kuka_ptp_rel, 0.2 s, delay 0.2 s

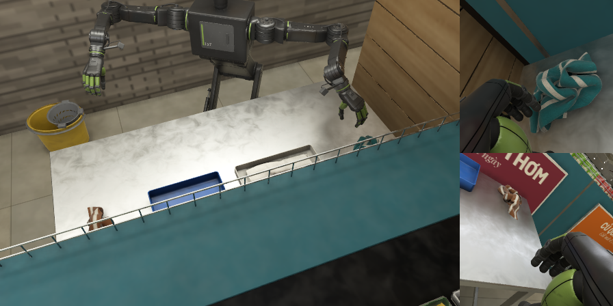R joints 110 84 -99 105 -97 46 -165, 520 -397 1051, 30 6 -95, 93 19 30, 49, tips 15 15 124, 21 79 125, 4 78 125, -13 79 122, -27 81 110. L joints 88 100 -83 101 -128 77 -112, 366 655 983, 4 9 -100, -43 -90 -10, 57, tips 15 -11 124, 21 -83 125, 4 -83 125, -12 -83 121, -28 -86 109. Torso joints 380. Base. Camera 1596 517 2164, -61 -19 -77, -28 96 -2

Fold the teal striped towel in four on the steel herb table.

R: GRIP(48.5)
L: PTP_REL {A1 -0.54, A2 0.43, A3 0.14, A4 -2.62, A5 0.37, A6 -0.98, A7 -0.74}
L: GRIP(56.9)
